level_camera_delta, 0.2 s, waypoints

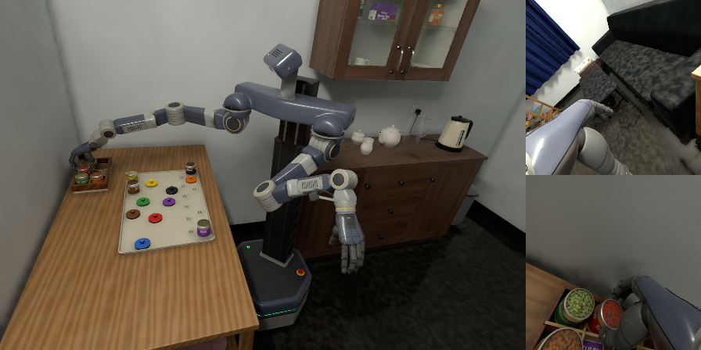R -763 743 1207, -11 99 0, -99 -10 -10, 43, tips 15 15 124, 24 73 125, 6 73 125, -10 43 56, -22 41 51. L 298 671 685, 0 100 0, -18 0 98, 96, tips 15 12 123, 21 -106 124, 4 -106 125, -13 -107 122, -28 -104 102. Base. Camera 817, 4 50 86, 100 -9 0

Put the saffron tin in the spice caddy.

R499507500500500500486t501519497i499493499m500491498r500499500l500500500 L500500500500500500500 B500500500
